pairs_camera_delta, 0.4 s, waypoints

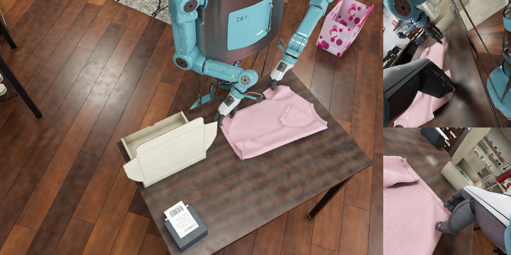R 151 -35 1549, 1 52 85, -83 48 -28, 45, tips 15 16 124, 21 77 125, 4 77 125. L 382 -197 1649, 1 53 85, 61 -67 42, 0, tips 13 -42 123, 20 -52 125, 4 -54 124. Base. Camera 1334, -2 -52 -86

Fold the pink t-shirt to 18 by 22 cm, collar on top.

R: position x=+2 y=+2 z=+4 rotation rx=-0.3 ry=-0.5 rz=+0.3 grip=+1 thumb thumb_x=+0 thumb_y=+0 thumb_z=+0 index index_x=+0 index_y=+0 index_z=+0 middle middle_x=+0 middle_y=+0 middle_z=+0 | L: position x=+1 y=+1 z=+1 rotation rx=+0.1 ry=+0.1 rz=-0.1 thumb thumb_x=+6 thumb_y=-27 thumb_z=-13 index index_x=+0 index_y=+19 index_z=-10 middle middle_x=+0 middle_y=+8 middle_z=-4
